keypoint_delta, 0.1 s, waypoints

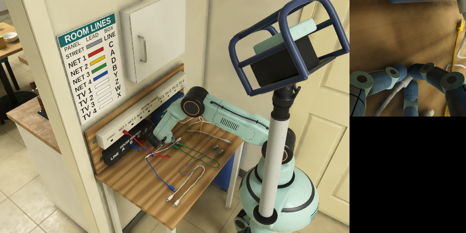R -41 1184 1245, 24 60 77, 93 -36 -1, 8, tips 0 -10 146, 9 5 147, -11 12 147. Base. Camera 1200, 0 64 76, 100 1 0

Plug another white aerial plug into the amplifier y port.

R501490500506499499490505500t500507497i500500500m505488495 B500500500
